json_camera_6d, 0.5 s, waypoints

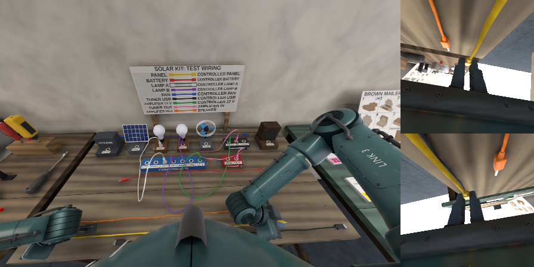R 263 295 447, 76 48 44, -2 -67 75, 10. L -490 324 415, -76 49 43, 0 66 -75, 10. Base. Camera 569, 0 -75 -66
{"right": {"position": [0.263, 0.295, 0.447], "rotation": [-0.650, 0.574, 0.498, -0.017, -0.666, 0.746], "gripper": 0.010}, "left": {"position": [-0.490, 0.324, 0.415], "rotation": [0.651, 0.568, 0.503, 0.001, 0.663, -0.749], "gripper": 0.010}, "base": [0.000, 0.000, 0.000]}

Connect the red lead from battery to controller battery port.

{"right": {"position": [0.261, 0.312, 0.484], "rotation": [-0.647, 0.597, 0.475, -0.064, -0.663, 0.746], "gripper": 0.000}, "left": {"position": [-0.491, 0.342, 0.450], "rotation": [0.644, 0.550, 0.532, 0.050, 0.664, -0.746], "gripper": 0.000}, "base": [0.000, 0.000, 0.000]}
